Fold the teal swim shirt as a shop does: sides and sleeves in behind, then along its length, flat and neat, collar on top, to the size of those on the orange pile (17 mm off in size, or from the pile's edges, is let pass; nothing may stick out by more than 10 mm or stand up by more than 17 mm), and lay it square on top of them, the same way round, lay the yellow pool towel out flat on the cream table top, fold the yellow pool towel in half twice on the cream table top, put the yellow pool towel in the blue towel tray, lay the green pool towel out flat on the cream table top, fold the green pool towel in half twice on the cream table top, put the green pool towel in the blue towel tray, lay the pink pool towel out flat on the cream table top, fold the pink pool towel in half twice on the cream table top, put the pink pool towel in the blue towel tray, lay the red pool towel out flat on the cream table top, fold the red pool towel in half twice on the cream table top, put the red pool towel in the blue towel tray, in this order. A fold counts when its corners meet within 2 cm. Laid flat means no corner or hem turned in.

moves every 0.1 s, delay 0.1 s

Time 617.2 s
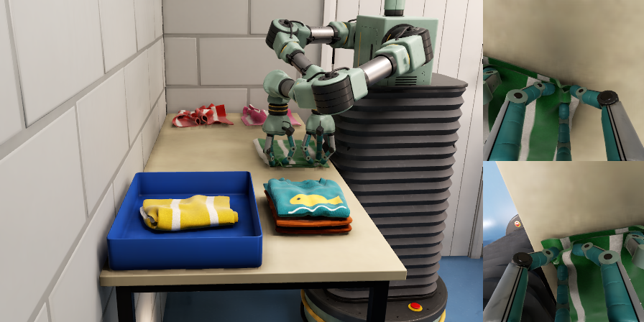C518 R558620627500600500423500564027t500484647i522511647m478511647e532529683 L525621625500600500436499423030t500520647i522489646m479489647e555555562

Rt500506500m505499500 Lt500494500i495501500m505502500
Rt500506500i494498500m506499500 L502503501t500498499i494502500m506502500
Rt500507499i498500499 L502503501m502500499
R500502502t500507499m502501499 L502502501t500496499i497501499m504501499
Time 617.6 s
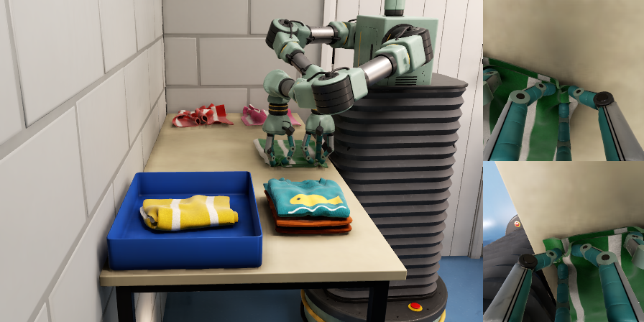C518 R558620627499600500423500564022t500488648i520510648m480510647e531528683 L525620625500600500436500423026t500517648i521489648m480489648e555555562

Rt500508499 Lt500483492i482509490m519510490
R500501502t500507499 Lt500471483i468517477m533518477
Ri499500500 Lt500466476i462522467m540522465
Rt500514491i484490492m517491492 Lt500472479i469518472m532520470
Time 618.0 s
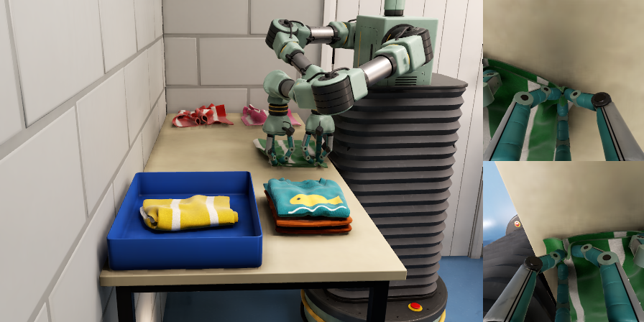C518 R558620627500600500423500564019t500494648i519512647m480511647e531528683 L525621625500600500436500423007t500509644i510494642m490492643e555556562

R501501502t500526481i469482479m532482479 Lt500473480i470517474m531520472
Rt500532473i461477467m540478467
Rt500528476i466478469m535480470
Ri467478471
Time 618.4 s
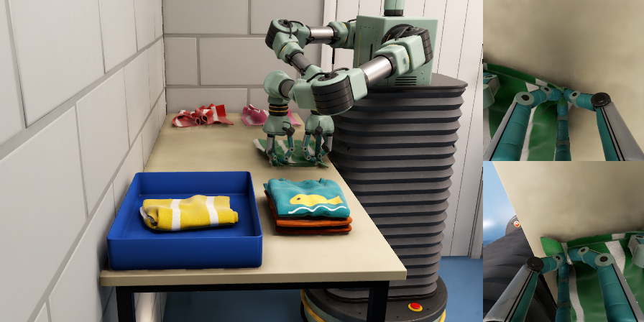C518 R558621627499600500423500564005t500500644i512510644m487508644e531528683 L525621625500600500436500423006t500508644i510494642m490493643e555556562

Ri468479471
hold
R503499501t500520483i473482478m528483478
R503497501t500496497i492493494m509494494
R504495500500500499500t500476502i512504502m489506502
R506492500t500472502i518509503m484510503
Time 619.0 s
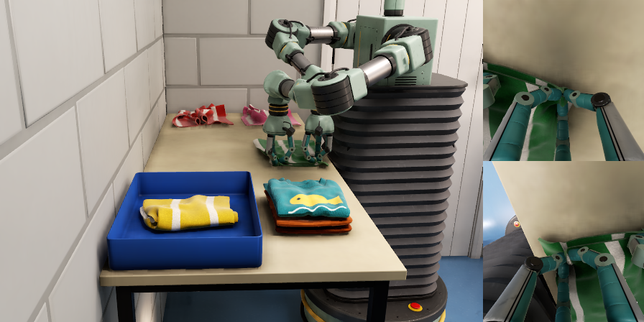C518 R558621627499600500423500564007t500498644i513509644m486507644e531528683 L525621625500600500436500423006t500508644i510494642m490493643e555556562

R506490499t500467502i520510503m482514504
R505489499t500482501i516508501m489508502
R504488499t500494500i505503500m496503500
R505488499i499500500
